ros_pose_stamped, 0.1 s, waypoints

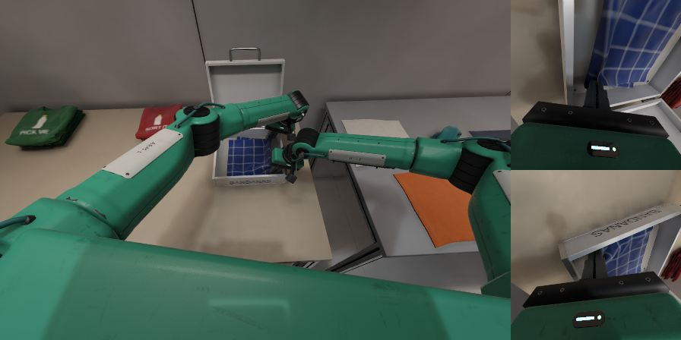R 565 2 848, 11 41 -90, -17 90 39, 2. L 733 34 847, 7 40 -91, -17 91 39, 2. Base. Head 8 55. Camera 129 8 1473, 56 8 -82, 14 -99 0
right_pose: {position: {x: 0.5646, y: 0.0016, z: 0.8479}, orientation: {x: -0.073, y: 0.973, z: 0.207, w: 0.072}}
right_gripper: {position: 0.0019}
left_pose: {position: {x: 0.7327, y: 0.0345, z: 0.8467}, orientation: {x: -0.075, y: 0.975, z: 0.204, w: 0.052}}
left_gripper: {position: 0.0019}
base: {forward: 0.0000, left: 0.0000, turn_left: 0.000}
head: {pan: 0.139, tilt: 0.960}

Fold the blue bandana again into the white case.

right_pose: {position: {x: 0.5641, y: -0.0002, z: 0.8449}, orientation: {x: -0.072, y: 0.973, z: 0.209, w: 0.071}}
right_gripper: {position: 0.0000}
left_pose: {position: {x: 0.7333, y: 0.0334, z: 0.8445}, orientation: {x: -0.078, y: 0.974, z: 0.206, w: 0.051}}
left_gripper: {position: 0.0012}
base: {forward: 0.0001, left: -0.0007, turn_left: -0.001}
head: {pan: 0.134, tilt: 0.949}
